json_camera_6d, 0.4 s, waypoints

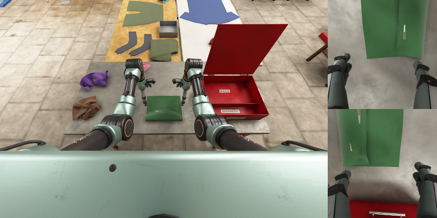R 112 -97 800, -14 49 86, -8 -87 49, 126, tips 0 -76 145, 12 74 146, -12 74 146. L -111 -98 800, 14 49 86, -8 87 -49, 126, tips 0 75 146, 12 -74 147, -12 -74 146. Base. Head 0 63. Camera 1637, 0 -45 -89
{"right": {"position": [0.112, -0.097, 0.800], "rotation": [-0.987, -0.003, -0.163, -0.078, -0.869, 0.488], "gripper": 0.126, "thumb": [0.000, -0.076, 0.145], "index": [0.012, 0.074, 0.146], "middle": [-0.012, 0.074, 0.146]}, "left": {"position": [-0.111, -0.098, 0.800], "rotation": [0.986, 0.001, -0.167, -0.083, 0.870, -0.486], "gripper": 0.126, "thumb": [0.000, 0.075, 0.146], "index": [0.012, -0.074, 0.147], "middle": [-0.012, -0.074, 0.146]}, "base": [0.000, 0.000, 0.000], "head": [0.001, 1.101]}

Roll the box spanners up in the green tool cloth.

{"right": {"position": [0.109, -0.081, 0.792], "rotation": [-0.989, -0.061, -0.138, -0.029, -0.819, 0.573], "gripper": 0.126, "thumb": [0.000, -0.076, 0.145], "index": [0.012, 0.074, 0.146], "middle": [-0.012, 0.074, 0.146]}, "left": {"position": [-0.108, -0.081, 0.793], "rotation": [0.988, -0.062, -0.139, -0.029, 0.820, -0.571], "gripper": 0.126, "thumb": [0.000, 0.075, 0.146], "index": [0.012, -0.074, 0.147], "middle": [-0.012, -0.074, 0.146]}, "base": [0.000, 0.000, 0.000], "head": [-0.001, 1.100]}
